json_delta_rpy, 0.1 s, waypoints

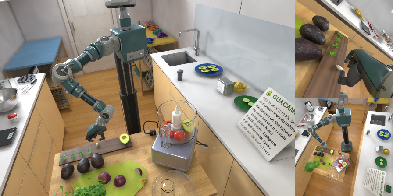R 347 -429 35, 1 1 -100, -43 -90 -1, 18, tips 17 24 107, 17 70 108, 6 44 74, -10 40 66, -22 39 60. Base. Camera 1235 -526 886, -73 39 -56, 51 86 -7

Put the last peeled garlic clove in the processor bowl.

{"arm": {"position": {"x": -2.7, "y": -0.7, "z": -36.0}, "rotation": {"roll": 0.1, "pitch": 0.1, "yaw": -2.0}, "grip": 0.19, "thumb": {"thumb_x": 0.5, "thumb_y": -0.7, "thumb_z": 0.0}, "index": {"index_x": 0.7, "index_y": -0.2, "index_z": 0.0}, "middle": {"middle_x": 0.0, "middle_y": 0.0, "middle_z": 0.1}, "ring": {"ring_x": 0.0, "ring_y": 0.0, "ring_z": -0.3}, "little": {"little_x": 0.5, "little_y": 0.8, "little_z": -0.5}}, "base": {"forward": -0.6, "left": 0.3, "turn_left": -0.1}}
